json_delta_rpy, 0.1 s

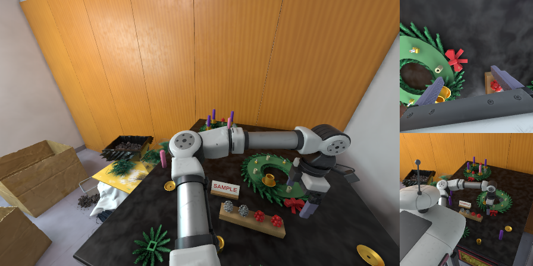R 650 -176 84, 1 1 -100, -99 -11 -1, 110. Base. Head 19 28. Camera 256 30 488, 83 29 -47, 33 -94 0

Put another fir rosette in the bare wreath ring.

{"arm": {"position": {"x": -23.6, "y": -2.7, "z": -2.0}, "rotation": {"roll": -0.2, "pitch": 0.3, "yaw": 4.0}}}
